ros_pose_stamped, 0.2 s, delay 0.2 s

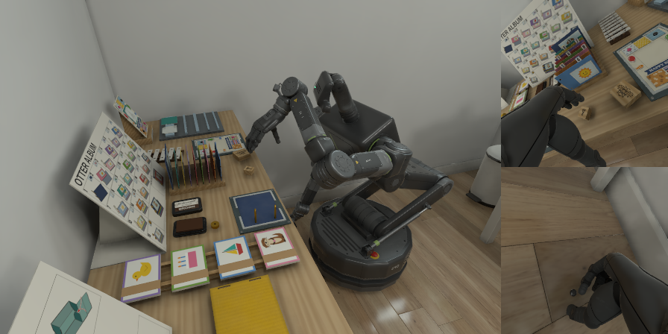R 237 -326 25, -10 16 -98, 51 -84 -19, 15, tips 21 14 124, 20 44 112, 6 44 74, -10 40 66, -21 39 60. L 562 -6 896, 1 -5 -100, -100 6 -1, 96, tips 15 12 123, 21 -106 124, 4 -106 125, -13 -107 122, -28 -104 102. Base. Camera 976 869 1419, -32 -78 -54, -91 41 -5
right_pose: {position: {x: 0.2367, y: -0.3256, z: 0.0251}, orientation: {x: -0.958, y: -0.270, z: 0.025, w: 0.090}}
right_gripper: {position: 0.0149}
right_thumb: {thumb_x: 0.0215, thumb_y: 0.0142, thumb_z: 0.1242}
right_index: {index_x: 0.0203, index_y: 0.0443, index_z: 0.1120}
right_middle: {middle_x: 0.0065, middle_y: 0.0439, middle_z: 0.0741}
right_ring: {ring_x: -0.0095, ring_y: 0.0400, ring_z: 0.0657}
right_little: {little_x: -0.0211, little_y: 0.0388, little_z: 0.0598}
left_pose: {position: {x: 0.5619, y: -0.0057, z: 0.8959}, orientation: {x: 0.687, y: -0.727, z: 0.023, w: 0.015}}
left_gripper: {position: 0.0960}
left_thumb: {thumb_x: 0.0151, thumb_y: 0.0120, thumb_z: 0.1231}
left_index: {index_x: 0.0211, index_y: -0.1057, index_z: 0.1242}
left_middle: {middle_x: 0.0040, middle_y: -0.1063, middle_z: 0.1253}
left_ring: {ring_x: -0.0125, ring_y: -0.1069, ring_z: 0.1216}
left_little: {little_x: -0.0281, little_y: -0.1044, little_z: 0.1022}
base: {forward: 0.0000, left: 0.0000, turn_left: 0.000}

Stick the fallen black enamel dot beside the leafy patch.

right_pose: {position: {x: 0.2422, y: -0.3311, z: 0.0230}, orientation: {x: -0.951, y: -0.272, z: 0.038, w: 0.141}}
right_gripper: {position: 0.0134}
right_thumb: {thumb_x: 0.0217, thumb_y: 0.0138, thumb_z: 0.1242}
right_index: {index_x: 0.0205, index_y: 0.0403, index_z: 0.1120}
right_middle: {middle_x: 0.0065, middle_y: 0.0440, middle_z: 0.0735}
right_little: {little_x: -0.0209, little_y: 0.0388, little_z: 0.0600}
left_pose: {position: {x: 0.5621, y: -0.0057, z: 0.8957}, orientation: {x: 0.687, y: -0.726, z: 0.023, w: 0.015}}
